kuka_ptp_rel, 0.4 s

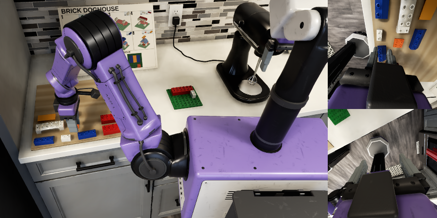R joints 170 35 48 110 4 -110 86, 360 -149 326, 0 0 -100, 0 -100 0, 94. L joints 167 21 -41 117 2 -46 68, 337 510 69, 0 -1 -100, 100 4 0, 26. Torso joints 765. Base. Camera -325 270 795, 72 -7 -69, -4 -100 7

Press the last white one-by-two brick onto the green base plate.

R: PTP_REL {A1 0.08, A2 0.07, A3 -0.01, A4 0.08, A5 0.01, A6 -0.01, A7 0.03}
L: PTP_REL {A1 -3.86, A2 -0.73, A3 -2.67, A4 -1.18, A5 6.51, A6 1.71, A7 -5.31}
